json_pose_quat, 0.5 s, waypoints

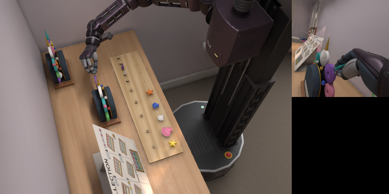R 590 -174 200, 3 68 -74, 71 50 49, 5, tips 12 29 104, 21 46 106, 5 46 105, -9 36 48, -18 35 44. Base. Camera 641 646 1215, -18 -51 -84, -94 34 0
{"arm": {"position": [0.590, -0.174, 0.200], "rotation": [0.127, -0.365, -0.857, -0.341], "gripper": 0.005, "thumb": [0.012, 0.029, 0.104], "index": [0.021, 0.046, 0.106], "middle": [0.005, 0.046, 0.105], "ring": [-0.009, 0.036, 0.048], "little": [-0.018, 0.035, 0.044]}, "base": [0.000, 0.000, 0.000]}

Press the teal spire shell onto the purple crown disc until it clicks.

{"arm": {"position": [0.589, -0.171, 0.197], "rotation": [0.127, -0.366, -0.856, -0.342], "gripper": 0.000, "thumb": [0.015, 0.037, 0.102], "index": [0.019, 0.039, 0.103], "middle": [0.005, 0.043, 0.104], "ring": [-0.008, 0.036, 0.047], "little": [-0.018, 0.035, 0.043]}}
